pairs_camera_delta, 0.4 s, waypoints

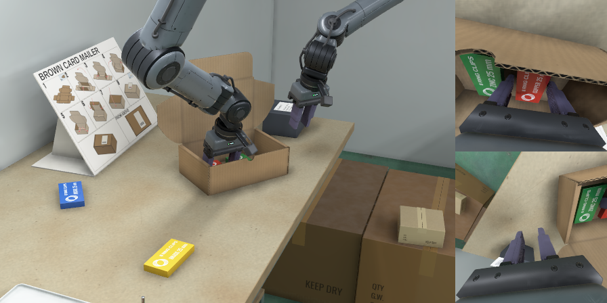R 197 -81 1694, -18 76 62, -86 19 -48, 30. L -23 46 1623, -17 76 63, -85 20 -48, 68. Base. Camera 1517, 1 -92 -40

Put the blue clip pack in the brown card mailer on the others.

R: position x=+0 y=+0 z=+0 | L: position x=+2 y=-30 z=-17 rotation rx=+0.1 ry=+0.1 rz=+0.0 | base forward=+0 left=+0 turn_left=+0.0
